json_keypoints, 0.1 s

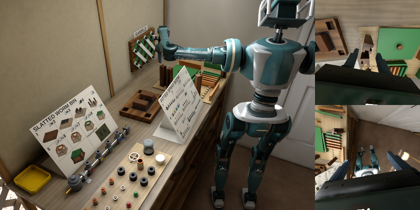R 404 -103 1332, 0 0 -100, 0 -100 0, 110. L 371 596 1074, 0 0 -100, 77 -64 0, 51. Base. Camera -1196 511 1835, 80 7 -59, 7 -100 -1
{"right": {"points": [403.8, -103.0, 1452.5, 404.0, -38.0, 1332.5, 403.8, -168.0, 1332.4]}, "left": {"points": [371.7, 596.0, 1193.8, 398.8, 572.7, 1073.8, 343.9, 618.4, 1073.8]}, "base": [0.0, 0.0, 0.000]}

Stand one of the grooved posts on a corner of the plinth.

{"right": {"points": [403.9, -103.0, 1452.4, 404.1, -37.9, 1332.5, 403.9, -167.9, 1332.4]}, "left": {"points": [372.8, 595.9, 1184.8, 399.6, 572.6, 1064.8, 345.1, 618.7, 1064.9]}, "base": [0.2, 0.0, 0.000]}
